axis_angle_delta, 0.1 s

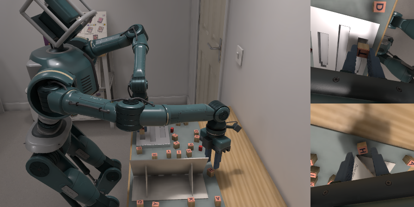R 601 -323 68, -4 -6 -100, 48 -88 4, 35. L 345 -93 77, 1 0 -100, -100 0 -1, 21. Base. Camera 373 -1108 751, 3 88 -48, 100 -5 -3

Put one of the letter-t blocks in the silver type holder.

right position: 0.0 0.0 -0.3
left position: 0.0 0.1 -0.6; rotation: -0.03 -0.01 -1.00 0.3; gripper: 0.0
base: 0.0 0.0 0.0
